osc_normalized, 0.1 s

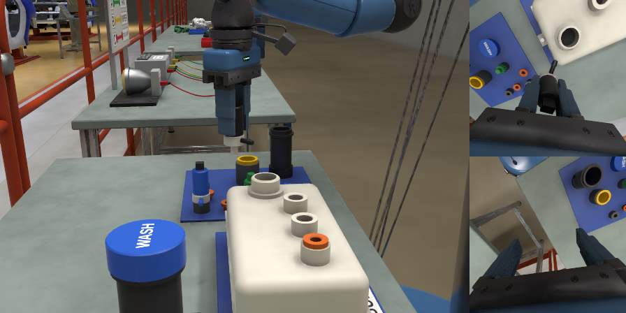R 459 39 253, 0 0 -100, 0 100 0, 94. L 407 483 197, 0 -1 -100, 34 94 -1, 30. Base. Camera 219 1256 400, 22 -92 -31, -97 -23 -2

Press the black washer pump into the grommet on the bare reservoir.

[0.000, 0.000, 0.000, 0.000, 0.000, 0.000, -1.00, -0.085, 0.125, 0.012, 0.000, -0.013, -0.104, 1.00, 0.000, 0.000, 0.000]
